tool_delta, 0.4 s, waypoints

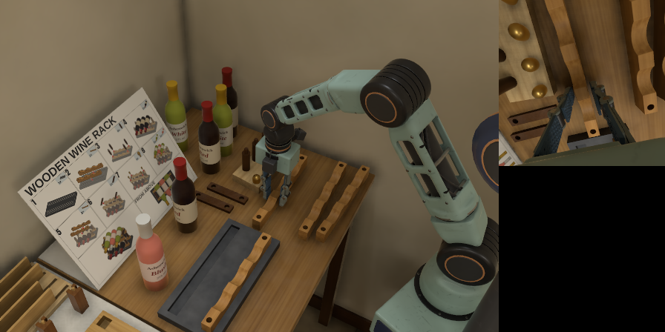R 74 1034 931, 0 100 1, 86 0 -50, 36. Base. Camera 1070, 0 71 71, 100 0 0

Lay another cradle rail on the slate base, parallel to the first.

R500500499500500500478 B500500500
